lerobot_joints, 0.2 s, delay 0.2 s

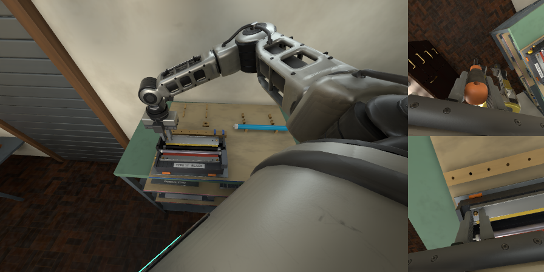R joints 90 32 -110 93 89 -70 102, 459 -135 72, 0 0 -100, -64 -77 0, 13. L joints 121 61 -87 116 -62 110 -120, 336 250 370, 0 0 -100, 1 -100 0, 33. Torso joints 475. Base. Head -38 51. Camera 100 -46 502, 50 -38 -78, -61 -79 0
{"right_j1.pos": 89.6, "right_j2.pos": 31.8, "right_j3.pos": -109.7, "right_j4.pos": 93.1, "right_j5.pos": 88.5, "right_j6.pos": -70.2, "right_j7.pos": 101.6, "right_grip.pos": 12, "left_j1.pos": 121.2, "left_j2.pos": 61.0, "left_j3.pos": -87.2, "left_j4.pos": 115.7, "left_j5.pos": -62.0, "left_j6.pos": 109.9, "left_j7.pos": -119.6, "left_grip.pos": 30, "t1.pos": 474.6, "forward.pos": 0.0, "left.pos": 0.0, "turn_left.pos": 0.0, "pan.pos": -37.6, "tilt.pos": 51.2}

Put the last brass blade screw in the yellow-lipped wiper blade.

{"right_j1.pos": 92.5, "right_j2.pos": 33.0, "right_j3.pos": -107.7, "right_j4.pos": 95.1, "right_j5.pos": 90.7, "right_j6.pos": -73.6, "right_j7.pos": 101.7, "right_grip.pos": 12, "left_j1.pos": 121.2, "left_j2.pos": 60.9, "left_j3.pos": -87.1, "left_j4.pos": 115.7, "left_j5.pos": -61.9, "left_j6.pos": 109.9, "left_j7.pos": -119.6, "left_grip.pos": 0, "t1.pos": 474.6, "forward.pos": 0.0, "left.pos": 0.0, "turn_left.pos": 0.0, "pan.pos": -37.5, "tilt.pos": 51.2}
